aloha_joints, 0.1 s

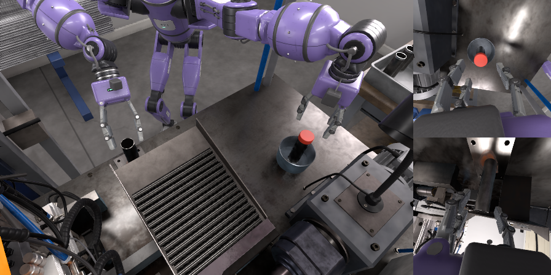R joints 151 56 -110 99 71 -38 -117, 757 63 166, 67 37 -64, -50 87 -2, 65. L joints 141 50 94 34 79 106 104, 640 583 222, 0 0 -100, -34 -94 0, 70. Torso joints 301. Camera 1138 335 775, -57 -6 -82, -15 99 3
[2.454, 0.874, 1.642, 0.590, 1.381, 1.858, 1.822, 0.55, 2.642, 0.980, -1.923, 1.730, 1.236, -0.655, -2.050, 0.51, 0.301]

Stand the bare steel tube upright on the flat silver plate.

[2.454, 0.873, 1.642, 0.591, 1.381, 1.858, 1.821, 0.55, 2.673, 1.045, -1.885, 1.802, 1.267, -0.710, -2.075, 0.51, 0.301]
